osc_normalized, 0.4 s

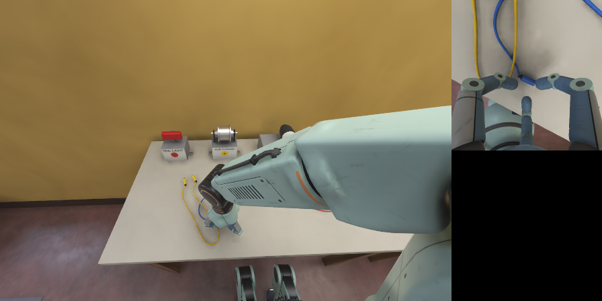R 249 200 28, 1 -5 -100, 25 -97 5, 32, tips 0 -24 132, 21 12 133, -21 12 132. Base. Head -2 46. Camera 67 207 582, 69 -3 -73, -4 -100 0

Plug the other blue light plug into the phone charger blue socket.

[0.000, 0.013, -0.019, 0.000, 0.000, 0.000, 0.55, 0.000, 0.000, 0.000, 0.000, 0.000, 0.000, 0.000, 0.000, 0.000, 0.000, 0.000, 0.000, 0.000, 0.000]
